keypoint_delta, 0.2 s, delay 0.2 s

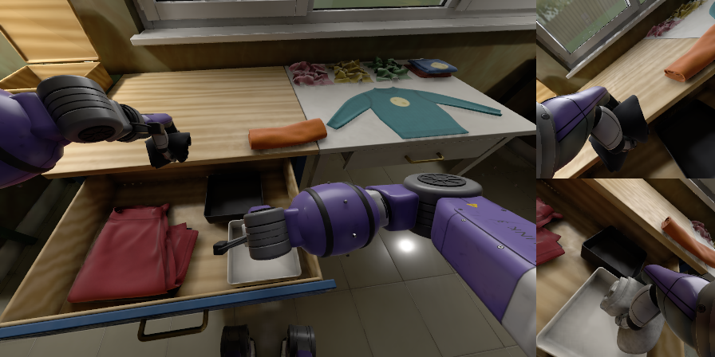R -25 487 172, 2 99 -17, -13 17 98, 25, tips 15 25 125, 21 65 125, 4 66 125, -13 60 122. L -246 329 345, 0 100 7, 3 7 -100, 22, tips 16 -22 124, 21 -60 126, 4 -59 126, -13 -54 122. Base. Head 0 53. Camera 1216, 0 79 61, 100 0 0

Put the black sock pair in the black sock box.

R502548491498502510499498502t500502500i500499500m500500500r500500500 L500500500500499515501501485t500497500i500501500m500500500r500501500 B500500500
